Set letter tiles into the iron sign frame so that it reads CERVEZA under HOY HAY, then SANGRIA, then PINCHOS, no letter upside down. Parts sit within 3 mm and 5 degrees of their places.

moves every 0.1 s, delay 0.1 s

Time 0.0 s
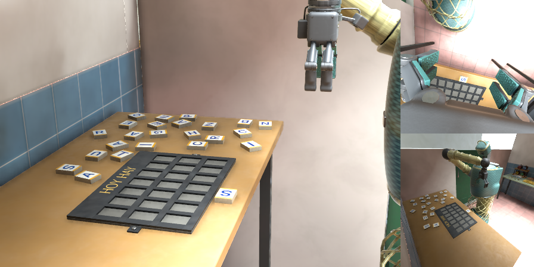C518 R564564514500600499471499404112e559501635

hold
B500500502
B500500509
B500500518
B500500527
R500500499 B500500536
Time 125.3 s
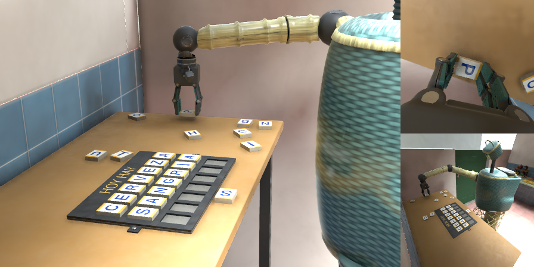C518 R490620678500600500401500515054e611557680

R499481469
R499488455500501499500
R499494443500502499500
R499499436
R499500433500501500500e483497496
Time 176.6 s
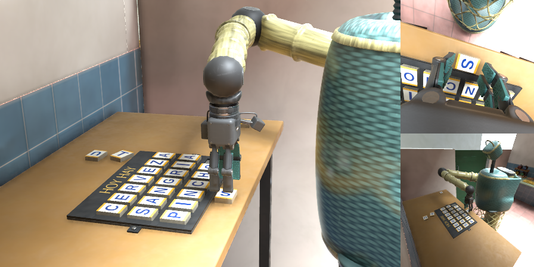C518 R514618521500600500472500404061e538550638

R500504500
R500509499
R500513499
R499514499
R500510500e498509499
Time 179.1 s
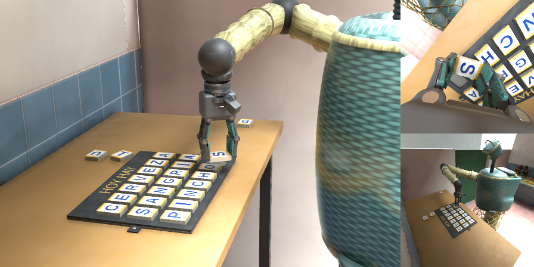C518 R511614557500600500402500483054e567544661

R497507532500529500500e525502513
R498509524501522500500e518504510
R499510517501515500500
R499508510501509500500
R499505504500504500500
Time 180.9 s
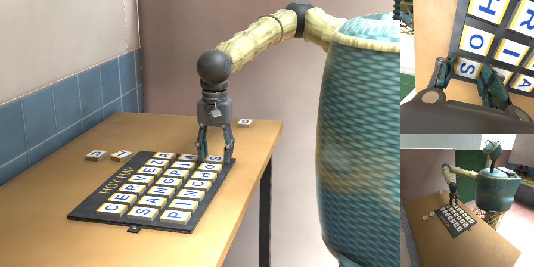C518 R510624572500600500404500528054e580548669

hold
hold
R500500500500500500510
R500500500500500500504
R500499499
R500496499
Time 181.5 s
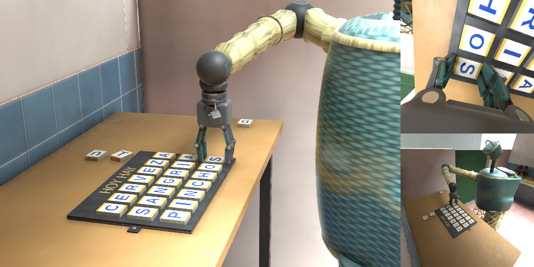C518 R510624572500600500404500528058e580549669

R500490500
R500481500
R501473501e505488499
R503465503e510485501
R505461506500500500540e514482501
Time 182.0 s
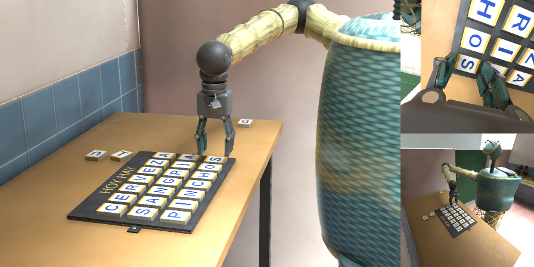C518 R510616572500600500404500528058e581545669

R508460510500500500540
R510462512500500500540
R511468513500500500539
R511474514
R509480512
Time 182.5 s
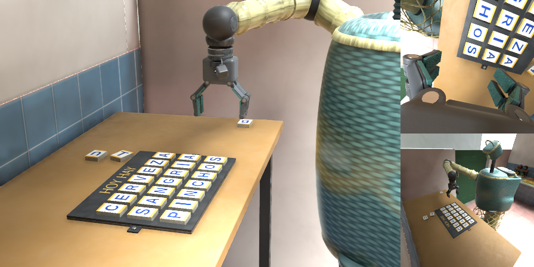C518 R515596578499600500404499528112e592535670

R507486509e512499503
R505492506
R502497503
R501499501
hold
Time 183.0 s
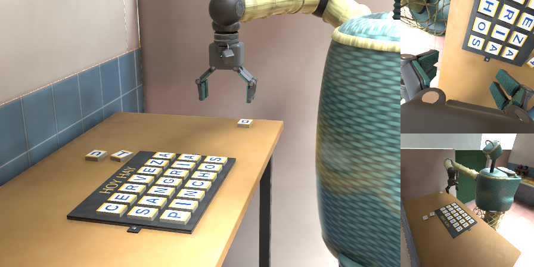C518 R518589582500600500404500528112e599533672

hold
hold
hold
hold
hold
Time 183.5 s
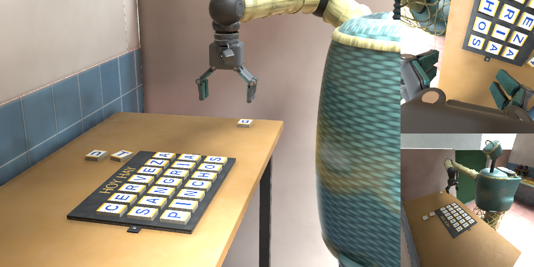C518 R519589582500600500404500528112e599533672

hold
hold
hold
hold
hold
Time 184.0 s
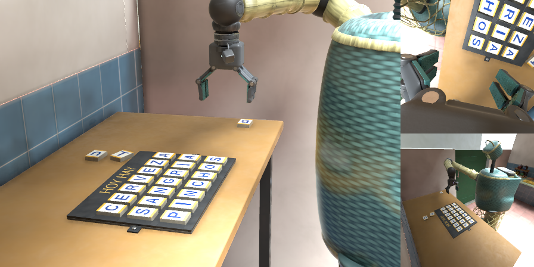C518 R519589582500600500404500528112e599533672

done
